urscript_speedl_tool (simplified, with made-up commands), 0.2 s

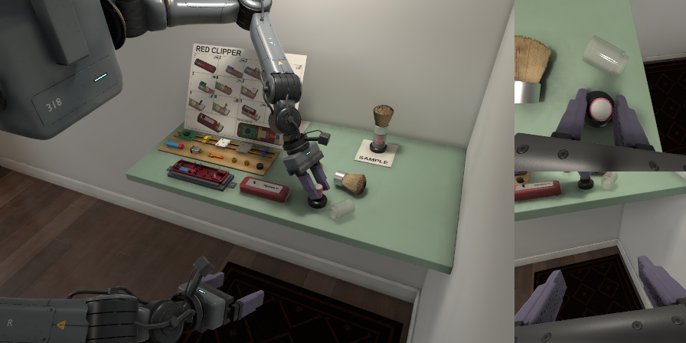R -92 668 462, 55 53 65, 81 -14 -57, 94. L 112 686 769, 39 84 -38, -69 -1 -72, 35. Camera 732, -5 62 78, 100 8 0

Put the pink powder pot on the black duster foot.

right: speedl(in_tool([0.000, 0.000, 0.000, 0.00, 0.00, 0.00]), a=5)
right: rq_move(0)
left: speedl(in_tool([0.000, 0.000, 0.000, 0.00, 0.00, 0.00]), a=5)
left: rq_move(144)
